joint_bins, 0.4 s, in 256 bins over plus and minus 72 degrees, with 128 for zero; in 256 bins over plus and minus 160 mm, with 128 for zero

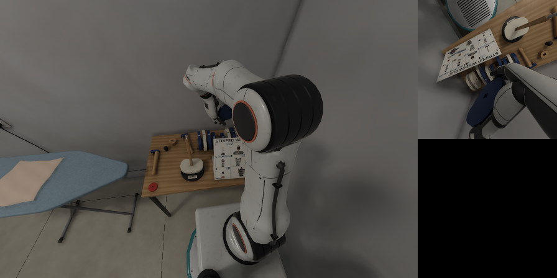R joints -15 13 101 -57 75 -105, 624 -53 441, 41 -84 -34, -12 32 -94, 136, tips 23 -22 169, 32 170 167, 5 161 174, -22 181 159, -49 163 134. Torso joints 578. Base. Camera 18 147 920, 64 -8 -76, -13 -99 0

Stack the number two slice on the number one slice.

111 122 138 105 144 109 255 128 128 128 128 128 128 128 128 128 128 128 128 128 128 128 128 128 128 128
